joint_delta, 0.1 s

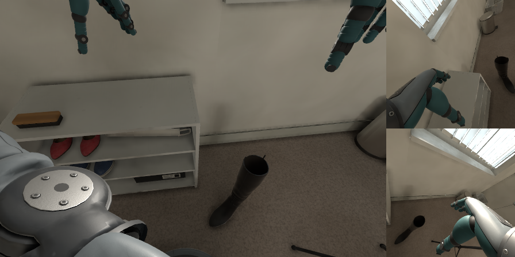R joints 128 7 -79 73 -93 101 -114, 448 40 1002, 0 0 -100, 100 0 0, 96, tips 15 -12 123, 21 106 124, 4 106 125, -13 107 122, -28 104 102. L joints 54 104 -8 98 105 -97 5, 308 430 959, 0 0 -100, -100 0 0, 96, tips 15 12 123, 21 -106 124, 4 -106 125, -13 -107 122, -28 -104 102. Torso joints 481. Camera 114 51 1119, 51 40 -76, 62 -79 0

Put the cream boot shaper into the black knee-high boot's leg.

R506495502486502504492500 L463502542488504493498500 T475
